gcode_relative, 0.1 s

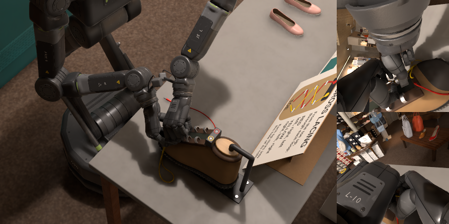R 480 -144 103, 74 42 -52, 38 -90 -20, 0, tips 18 37 106, 19 53 108, 6 45 63, -10 43 56, -22 42 51. L 501 -144 121, 61 -1 -80, -8 99 -8, 6, tips 17 -32 106, 18 -62 108, 6 -43 74, -10 -40 66, -21 -39 60. Base. Camera 1059 -810 1591, -38 40 -84, 69 72 3

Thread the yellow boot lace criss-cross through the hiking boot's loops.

T1 G91 G1 X0.0 Y0.0 Z0.0 A0.0 B0.0 C0.0 S0.5
T2 G91 G1 X0.0 Y0.0 Z0.0 A0.0 B0.0 C0.0 S0.0
T2 M100 (thumb) 0.0 -2.0 0.0
T2 M100 (index) 0.0 2.0 0.0
